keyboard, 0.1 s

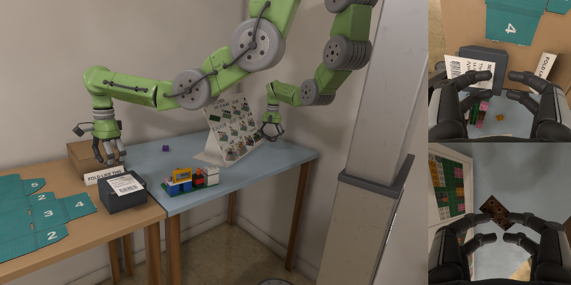R 296 408 1218, 1 100 0, 92 -1 -39, 25, tips 19 -21 132, 18 21 132, -18 13 128, -18 -13 128. L -319 344 735, 1 100 -1, -72 1 70, 23, tips 19 19 130, 18 -20 130, -18 -19 131, -18 19 131. Base. Camera 467, 1 34 94, 100 -3 0

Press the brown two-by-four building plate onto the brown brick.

R> a8 r1 s9 e4 x15 L> x1
